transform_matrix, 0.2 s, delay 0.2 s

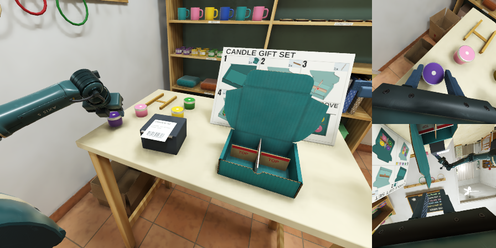R 577 -155 240, 0 100 -8, -100 0 -2, 30. L 518 526 54, 55 32 -77, 50 -86 0, 52. Base. Head 25 32. Camera 111 38 370, 77 35 -53, 42 -91 0
right matrix: 0.015 -1.000 0.001 0.577 -0.078 0.000 0.997 -0.155 -0.997 -0.015 -0.078 0.240; gripper: 0.030
left matrix: 0.668 0.504 0.548 0.518 0.388 -0.864 0.322 0.526 0.635 -0.002 -0.772 0.054; gripper: 0.052
base: 0.000 0.000 0.000
head: 0.430 0.562

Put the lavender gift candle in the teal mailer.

right matrix: 0.016 -1.000 0.001 0.577 -0.077 0.000 0.997 -0.155 -0.997 -0.016 -0.077 0.240
left matrix: 0.681 0.474 0.558 0.522 0.366 -0.880 0.301 0.468 0.635 -0.001 -0.773 0.116; gripper: 0.042
